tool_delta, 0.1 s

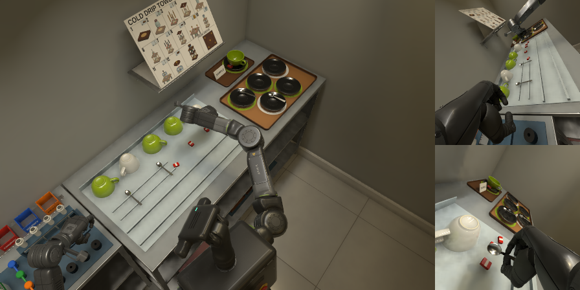R -40 1194 997, 11 99 12, 66 -17 74, 0, tips 17 37 107, 19 52 108, 7 44 68, -10 41 61, -22 40 55. L -464 1116 405, 6 98 20, -19 21 -96, 7, tips 17 -31 106, 18 -62 108, 6 -43 74, -10 -40 66, -22 -39 60. Base. Camera 1284, 0 81 58, 100 0 0

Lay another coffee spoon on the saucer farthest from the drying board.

R500555508496500500500t500502499i500499500m500500500r500500500l500500500 L500500500500500500501t500500500i500500500m500500500r500500500l501500500 B500500500
